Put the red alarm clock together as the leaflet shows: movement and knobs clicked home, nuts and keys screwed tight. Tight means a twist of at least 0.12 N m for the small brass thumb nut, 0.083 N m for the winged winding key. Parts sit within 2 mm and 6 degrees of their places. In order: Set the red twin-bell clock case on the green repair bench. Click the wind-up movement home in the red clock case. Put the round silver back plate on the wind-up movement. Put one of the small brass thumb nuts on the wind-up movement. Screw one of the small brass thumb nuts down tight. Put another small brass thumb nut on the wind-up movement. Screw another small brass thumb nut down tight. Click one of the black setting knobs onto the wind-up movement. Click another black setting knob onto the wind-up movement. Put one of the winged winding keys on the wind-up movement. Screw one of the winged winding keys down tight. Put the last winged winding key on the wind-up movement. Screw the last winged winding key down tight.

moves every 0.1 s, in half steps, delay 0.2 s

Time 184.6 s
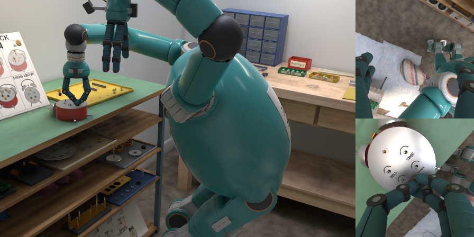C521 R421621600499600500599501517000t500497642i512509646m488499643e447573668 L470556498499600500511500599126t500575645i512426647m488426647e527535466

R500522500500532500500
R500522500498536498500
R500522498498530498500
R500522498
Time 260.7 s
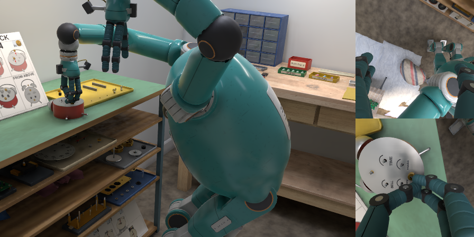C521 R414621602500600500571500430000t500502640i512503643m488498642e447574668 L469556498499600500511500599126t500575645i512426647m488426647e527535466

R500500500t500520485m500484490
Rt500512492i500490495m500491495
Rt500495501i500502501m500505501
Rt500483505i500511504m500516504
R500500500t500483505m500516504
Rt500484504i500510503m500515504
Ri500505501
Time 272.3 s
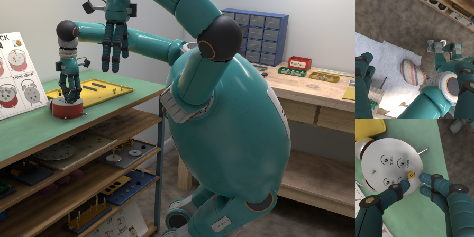C521 R413619603500600500570500429014t500484646i512515647m488515647e447573668 L469556498499600500511500599126t500575645i512426647m488426647e527535466

hold
R497486504
R496472512
R490472529
R482480544
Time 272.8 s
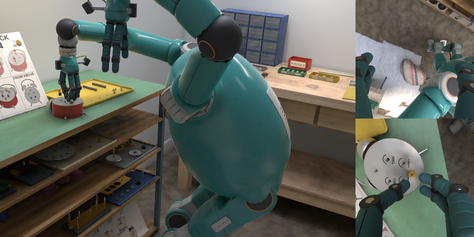C521 R413616604500600500570501429014t500484646i512515647m488515647e448572668 L469556498499600500511500599126t500575645i512426647m488426647e527535466

R482486544
R487490535
R493496519
hold
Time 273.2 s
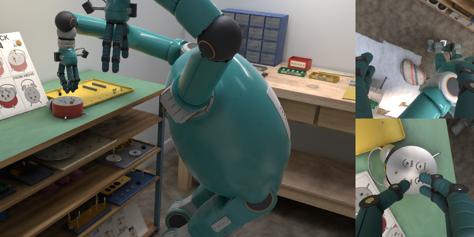C521 R409612613500600500570500429014t500484646i512515647m488515647e450571673 L469556498499600500511500599126t500575645i512426647m488426647e527535466

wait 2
Rt500497501i500503501m500503501
Rt500483505i500517505m500517505
Rt500465506i500536505m500535505
Rt500450500i500551500m500551500
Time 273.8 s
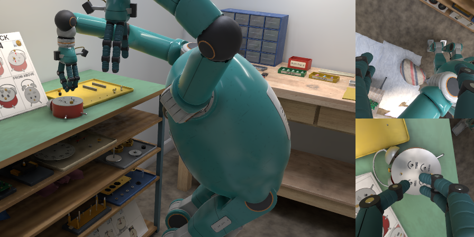C521 R409613613500600500570501429022t500480647i512518648m488519648e450571674 L469556498499600500511500599126t500575645i512426647m488426647e527535466

Rt500459496i500543496m500542496
Rt500472494i500529494m500529494
Rt500486496
hold
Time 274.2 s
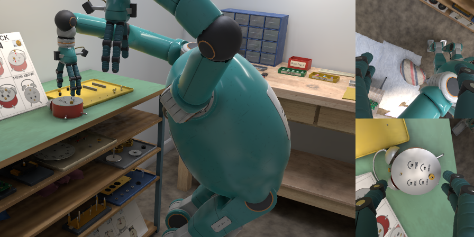C521 R409613613500600500570501429115t500434648i512565649m488565649e450571674 L469556498499600500511500599126t500575645i512426647m488426647e527535466

hold
R496486514t500509500i500492500m500492500e505484505
R492474531t500513500i500488500m500488500e514470516
R482478560498500498500i500488500m500488500e522476533
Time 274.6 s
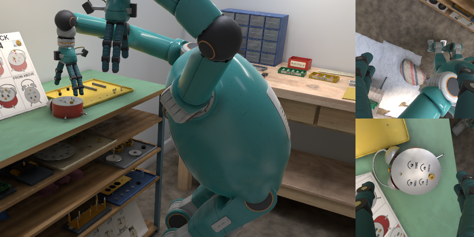C521 R409612614500600500570501429126t500426646i512572647m488572647e450570674 L469556498499600500511500599126t500575645i512426647m488426647e527535466

R474490587497500496500t500509499i500491499m500495499e526490546
R470498607495500495500i500496500m500496500e528504552
R469500611495500495500t500499501e524508546
R467500611495500495500t500512502i500488501m500485501e521508537
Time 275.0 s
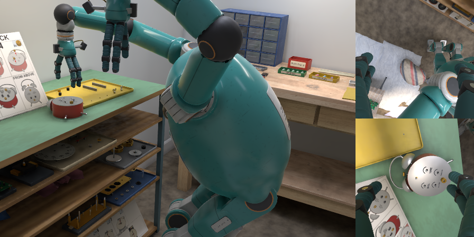C521 R405609628502600499570498429104t500439646i512559647m488561647e455567683 L470556498499600500511500599126t500575645i512426647m488426647e527535466

R467502611495502493500t500501500i500499500m500498500e517506526
R469510611497502496500t500512501i500490501m500490501e511508522
R470526603497500496500t500496498i500505499m500506499e512514518
R479550570497500496500
